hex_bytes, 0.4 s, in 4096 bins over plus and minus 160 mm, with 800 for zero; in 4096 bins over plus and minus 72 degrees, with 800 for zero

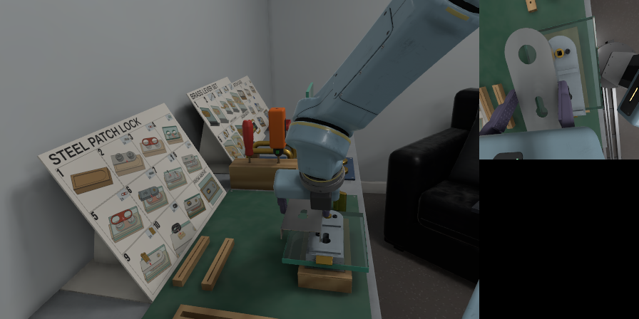R 125 299 534, 12 89 44, 96 1 -27, 64. Base. Camera 403, -3 34 94, 100 8 0

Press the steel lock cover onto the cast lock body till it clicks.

7E48E88328008008003F3800800800
